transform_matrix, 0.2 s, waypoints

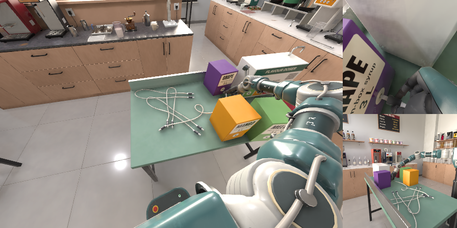R 531 -641 48, 58 41 -70, -1 -86 -51, 2, tips 15 35 124, 16 59 125, 7 45 63, -10 43 56, -22 42 51. Base. Camera 121 -37 611, 56 -24 -80, -40 -92 0
matrix: 0.813 -0.007 0.583 0.531 -0.304 -0.858 0.414 -0.641 0.497 -0.514 -0.699 0.048; gripper: 0.002; thumb: 0.015 0.035 0.124; index: 0.016 0.059 0.125; middle: 0.007 0.045 0.063; ring: -0.010 0.043 0.056; little: -0.022 0.042 0.051
base: 0.000 0.000 0.000

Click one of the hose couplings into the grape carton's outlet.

matrix: 0.812 -0.005 0.584 0.535 -0.303 -0.858 0.414 -0.641 0.499 -0.513 -0.698 0.048; gripper: 0.000; thumb: 0.017 0.049 0.120; index: 0.018 0.047 0.121; little: -0.021 0.042 0.051
base: 0.000 0.000 -0.001
